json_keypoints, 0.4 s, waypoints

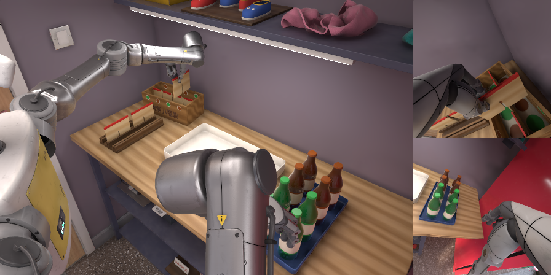R 482 -277 1216, 0 0 -100, 100 0 0, 104, tips 9 -10 133, 25 112 135, 7 113 135, -11 113 131. L 611 724 1065, -2 3 -100, 59 -81 -4, 0, tips 17 -42 134, 26 -57 135, 7 -57 135, -11 -46 60. Base. Camera 302 -557 1694, 26 76 -60, 94 -34 -2
{"right": {"points": [481.9, -276.6, 1335.6, 419.8, -276.6, 1215.7, 543.5, -276.6, 1215.4], "thumb": [8.8, -9.9, 133.1], "index": [24.9, 112.2, 134.9], "middle": [6.5, 112.7, 135.4], "ring": [-11.4, 113.1, 131.4]}, "left": {"points": [613.0, 720.5, 1184.9, 616.4, 716.2, 1064.6, 604.6, 732.4, 1065.4], "thumb": [17.2, -42.3, 134.1], "index": [25.7, -57.2, 135.3], "middle": [7.2, -57.0, 135.1], "ring": [-10.9, -46.4, 60.0]}, "base": [0.0, 0.0, 0.000]}

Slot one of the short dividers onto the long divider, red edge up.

{"right": {"points": [481.8, -276.4, 1335.6, 419.7, -276.5, 1215.7, 543.4, -276.5, 1215.5]}, "left": {"points": [599.6, 713.8, 1167.7, 613.5, 716.1, 1048.1, 601.9, 732.3, 1048.8], "thumb": [17.2, -62.3, 126.1], "index": [23.6, -47.7, 131.6], "middle": [6.0, -47.6, 129.7], "ring": [-10.8, -46.1, 59.8]}}
